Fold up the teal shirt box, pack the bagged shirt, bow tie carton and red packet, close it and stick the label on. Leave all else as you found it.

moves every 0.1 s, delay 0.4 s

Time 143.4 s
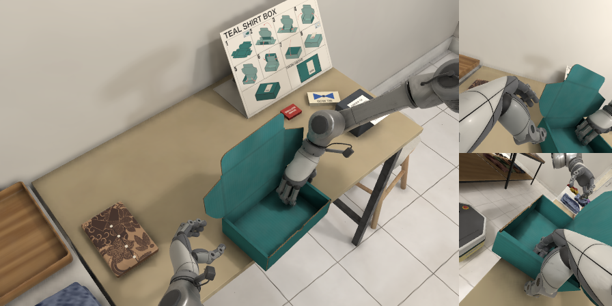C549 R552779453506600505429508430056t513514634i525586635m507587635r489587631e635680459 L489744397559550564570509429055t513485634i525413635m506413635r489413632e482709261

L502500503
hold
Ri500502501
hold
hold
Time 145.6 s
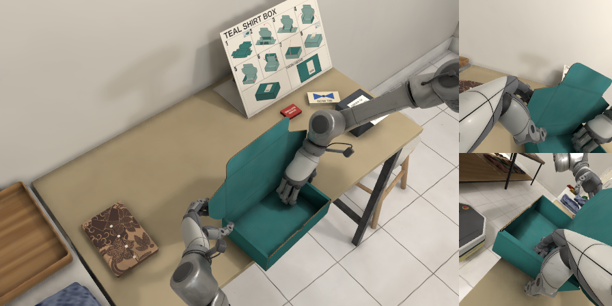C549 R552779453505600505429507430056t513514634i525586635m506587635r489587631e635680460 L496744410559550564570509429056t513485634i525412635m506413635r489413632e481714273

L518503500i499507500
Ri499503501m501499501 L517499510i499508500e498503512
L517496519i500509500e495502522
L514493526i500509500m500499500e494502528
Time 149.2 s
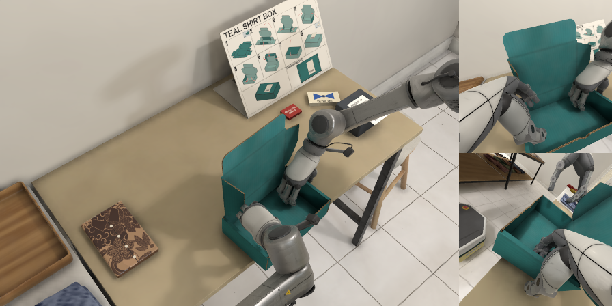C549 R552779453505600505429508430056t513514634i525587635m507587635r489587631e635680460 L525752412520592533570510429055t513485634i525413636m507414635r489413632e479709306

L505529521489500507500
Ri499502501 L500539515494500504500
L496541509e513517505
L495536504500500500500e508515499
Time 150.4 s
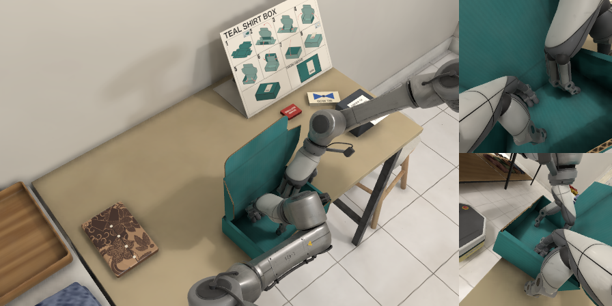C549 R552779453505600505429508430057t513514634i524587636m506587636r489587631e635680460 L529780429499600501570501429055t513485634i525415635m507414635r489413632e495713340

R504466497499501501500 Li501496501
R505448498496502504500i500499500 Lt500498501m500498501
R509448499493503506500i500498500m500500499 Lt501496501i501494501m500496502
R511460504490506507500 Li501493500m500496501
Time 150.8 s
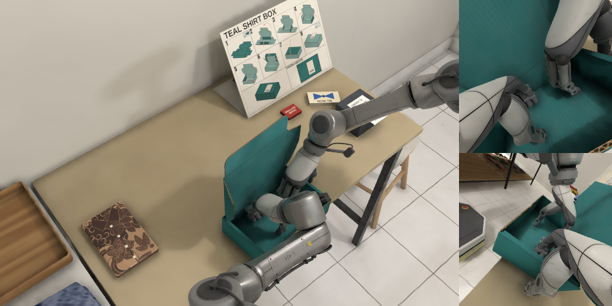C549 R552779453505600506429508430056t513514634i525587635m507587635r489587631e635680459 L529780429500600500570500428055t513486634i524415635m507414635r489413632e495713340

R512474507488510507500 Li501493500
R513484509488513506500 Lm500497501
R513489510488514506500
R512493509488514506500 Lt501497500
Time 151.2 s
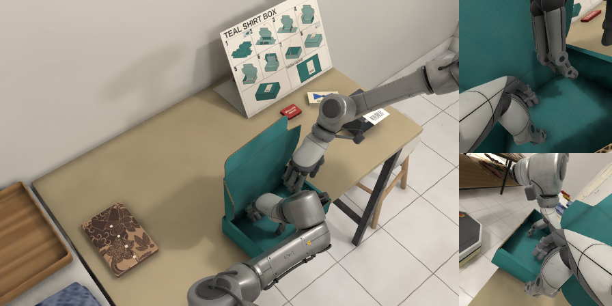C549 R554764452501600501428502431057t513514634i525588636m507587636r489587631e644670462 L529780429500600500570500428055t512487634i524416635m506415635r489413632e495713340

R512495510488514506500
R512496510488514505500 Li501496501m500496502
R512496510488514505500
R511496509488514504500 Lt501496500
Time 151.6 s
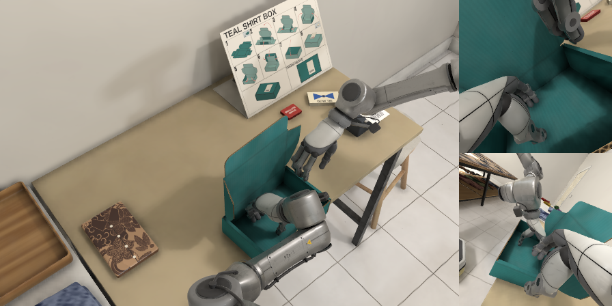C549 R559754455491599486419485444056t513514634i525587636m507587635r489587631e659672462 L529780429500600500570499428056t513486635i525413635m506414635r489413632e495713340

R510497508488514504500
R508497509488514503500 Lt501496499m501495501
R507497509488514502500
R505497508487513502500
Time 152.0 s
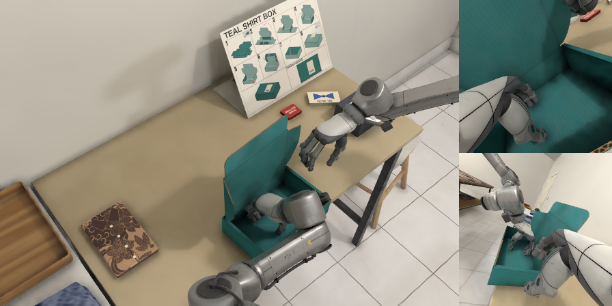C549 R564751458479594472411470465056t513514634i525587636m507587635r489587631e671677461 L529780429500600500570500428056t513486634i525413635m506414635r489413632e495713340

R504498508487513502500
R503498508487513501500
R502498508487513500500
R501498508486513499500
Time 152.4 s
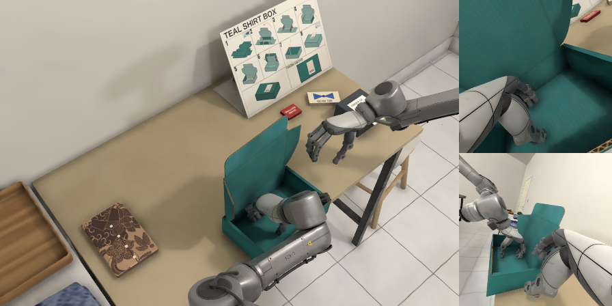C549 R568749462467586461408462493056t513514634i525587636m507587635r489587631e680682458 L529780429499600501570501428056t513486634i525413636m506414635r489413632e495713340

R500498508486513499500 Lt501495501
R499498508487512499500 Li500497500m500495501
R500499508487512499500
R500499508486513499500
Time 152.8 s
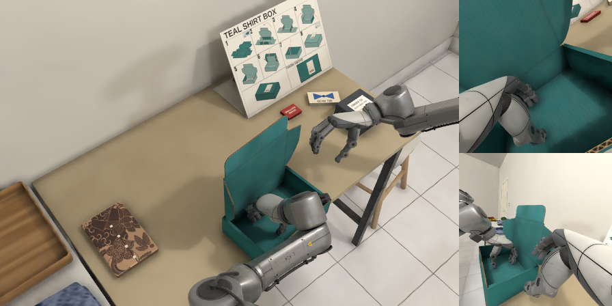C549 R569747465458577452410462519056t513514634i525587636m507587635r489587631e685685456 L529780429499600501570501428056t513486633i525413636m507414635r489413632e495713339

R499498507486513499500 Lm500495502
R499498506486512499500
R499498507486512499500
R499499507486512499500
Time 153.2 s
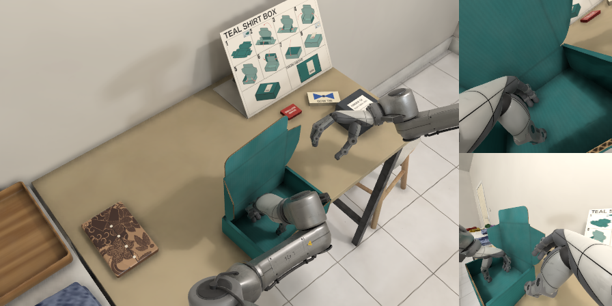C549 R569746468449567446414469542056t513514634i525587636m507587635r489587631e688687455 L529780429500600500570500428056t513486634i525413635m506413635r489413632e495713340

R499498507487511499500 Lt501494501m501494502
R499500503492507499500 Li500498501
R499500501 Lt501494500
hold
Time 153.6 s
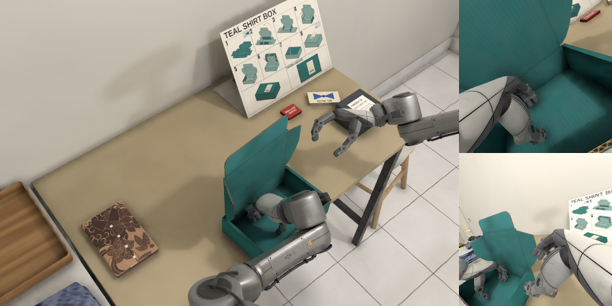C549 R569745471440556443424482562056t513514634i525587636m507587635r489587631e691689454 L529780429500600500570500428056t513486634i525413635m506414635r489413632e495713340

hold
R499500500
hold
R497501501
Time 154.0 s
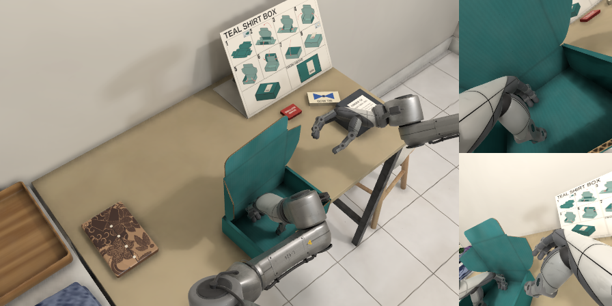C549 R568744473435550443430491571056t513514634i525587636m507587635r489587631e693690453 L529780429500600500570500428056t513485635i525413636m506413635r489413632e495713340

hold
Li500499499
Lt501494499
Lm500494501
R498500500
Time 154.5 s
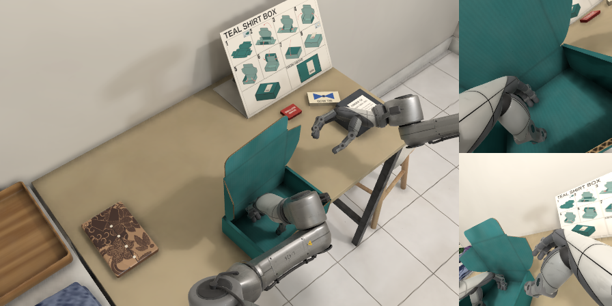C549 R568744473435550443430491571056t513514634i525587636m507587635r489587631e692690453 L529780429500600500570501428056t513485634i525413636m507413635r489413632e495713340

R488500508
R475500518
R471500519 Li500501501
R475500514 Lm500495502
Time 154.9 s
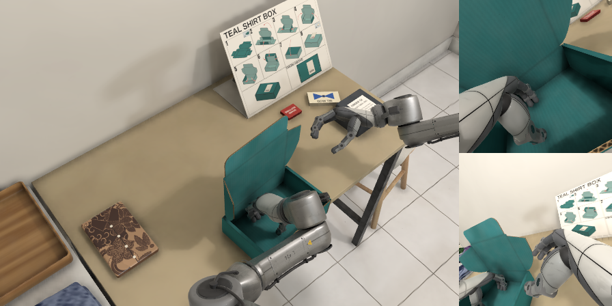C549 R568744474435550443430491571056t513514634i525587636m507587635r489587631e692690453 L529780429500600500570500428056t513486634i525413635m507413635r489413632e495713340

R483499505
R489500497 Lt501493501i501500501
R488500485 Lt501492501
R485500475
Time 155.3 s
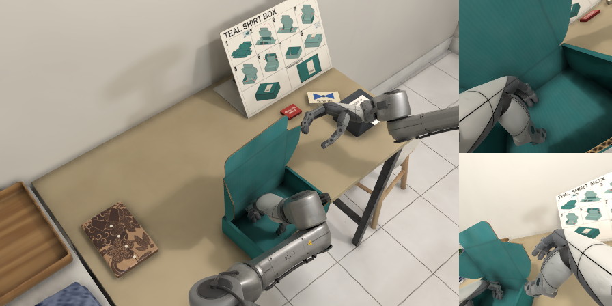C549 R561744478435550442430491571056t513514634i525587636m507587635r489587631e683690456 L529780429499600500569500428057t513485633i525412635m506413635r489413632e495713340

R489500476
R498500484 Li501501500
R508500488
R516501486
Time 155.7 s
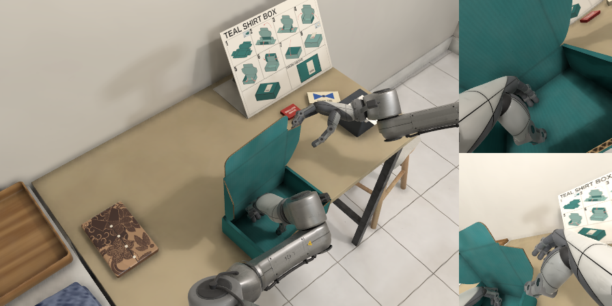C549 R554744478435550443430491571056t513514634i525587636m507587635r489587631e679691457 L529780429499600500570501428056t513485634i525413636m506413635r489413632e495713340

R520504482
R521506480 Lt501492499
R518508478 Lm500495502
R513509477i500497499m500499500
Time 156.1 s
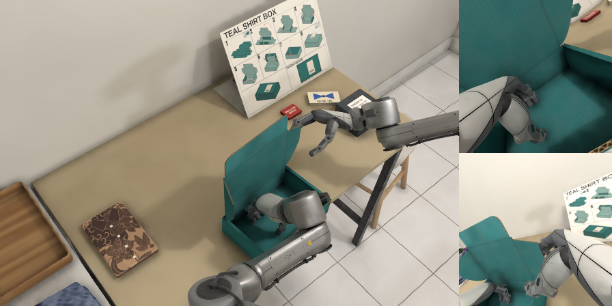C549 R553744470435550443430491571056t513514634i525587636m507587635r489587631e682695455 L529780429500600500570500428056t513485634i525413636m507413635r489413632e495713340

R505506479m500498500 Li500501500
R498503482i500495499
R488498484i500494500m500497500
R480495484i501493500m500499500 Lm500495502
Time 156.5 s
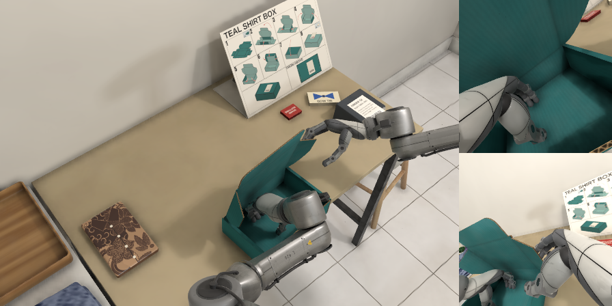C549 R560746463435550443431491571058t513514634i525589636m507588635r489587631e692699450 L529780429500600500570500428056t513485634i525413636m507413635r489413632e495713340

R472493488i501493500 Li500502500
R468491494i501493500m500501500
R470493500
R476496503i501500501 Lt501491500
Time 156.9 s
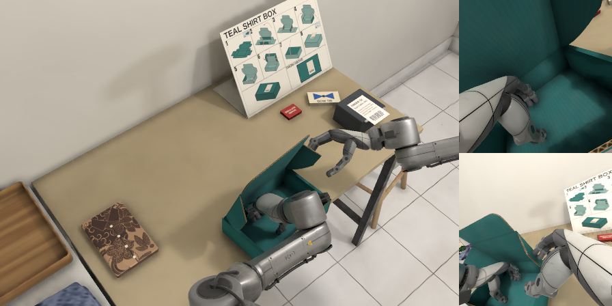C549 R562747455435550443431491572058t513514634i524590635m507586635r489587631e695704447 L529780429499600500570501428056t513486634i525413635m506413635r489413632e495713340

R496499502i501503501
R517500498i500504501
R527501500i500504500 Li501502500
R526501504i500504500 L501512497
